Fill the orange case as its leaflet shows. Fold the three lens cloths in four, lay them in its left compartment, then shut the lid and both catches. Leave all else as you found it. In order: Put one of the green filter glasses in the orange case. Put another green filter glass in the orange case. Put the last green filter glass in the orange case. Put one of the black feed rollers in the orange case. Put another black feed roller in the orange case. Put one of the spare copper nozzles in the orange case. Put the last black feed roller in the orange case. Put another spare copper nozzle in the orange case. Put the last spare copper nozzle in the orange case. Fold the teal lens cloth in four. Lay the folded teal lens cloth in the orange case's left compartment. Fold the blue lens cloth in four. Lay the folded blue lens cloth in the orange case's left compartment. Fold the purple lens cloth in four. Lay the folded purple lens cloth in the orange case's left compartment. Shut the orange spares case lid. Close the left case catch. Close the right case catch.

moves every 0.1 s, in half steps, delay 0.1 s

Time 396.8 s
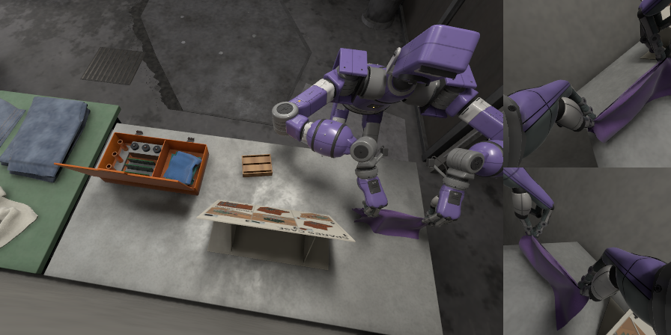C562 R601710320507597476528475407000t515539624i525548625m506549625r490543556e533689399 L649714312493597477530524592000t515460625i524450625m506453625r490457556e733686364

R496496498500488500500 L504500499500504500500
hold
hold
hold
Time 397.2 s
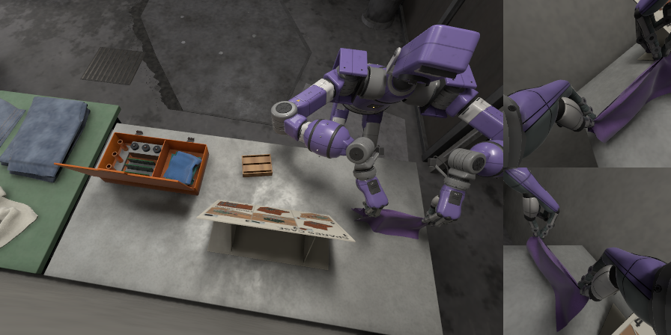C562 R601710320509597477534475409000t515539624i525548625m506549625r490543556e533689400 L649714312492597477532524592000t515460625i524450625m506453625r490457556e734686365

hold
hold
hold
hold
